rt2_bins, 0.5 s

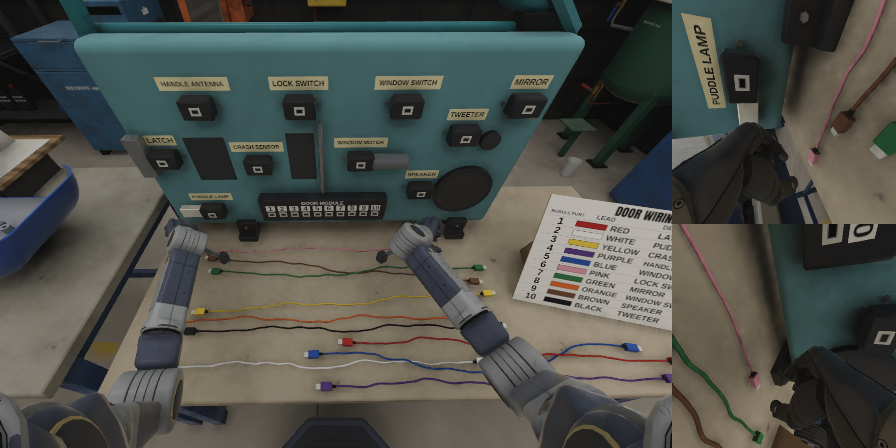R 607 -297 69, 1 -71 -70, 100 1 0, 14, tips 15 26 124, 15 67 125, 6 44 74, -10 40 66, -21 39 60. L 597 472 69, -2 71 -71, -100 -2 0, 14, tips 15 -26 124, 16 -67 125, 6 -44 74, -10 -41 66, -22 -39 59. Base. Head 0 48. Camera 112 0 710, 67 0 -75, 0 -100 0

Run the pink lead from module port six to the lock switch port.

0 138 126 121 128 128 128 218 128 128 128 128 128 128 128 128 128 128 128 128 128 128 128 138 130 121 128 128 128 217 128 128 128 128 128 128 128 128 128 128 128 128 128 128 128 128 128 128 128 128
